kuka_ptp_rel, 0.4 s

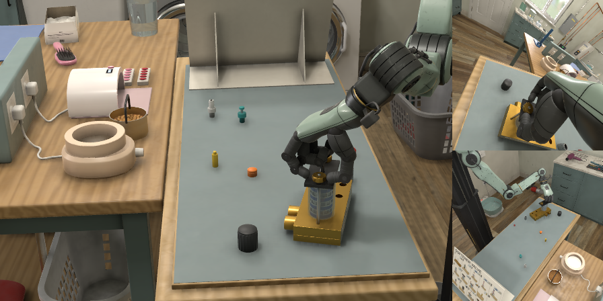R joints -48 25 87 -40 -109 78, 543 326 141, 0 0 -100, 71 -70 0, 18, tips 22 30 129, 23 82 130, 8 52 87, -13 48 78. Torso joints 793. Base. Camera 1059 1447 808, -26 -86 -44, -95 31 -3

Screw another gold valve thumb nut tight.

PTP_REL {A1 0.20, A2 -0.85, A3 1.39, A4 0.37, A5 1.47, A6 -2.75}
GRIP(16.6)
SET_ring({ring_x 0.0, ring_y 0.0, ring_z 1.0})
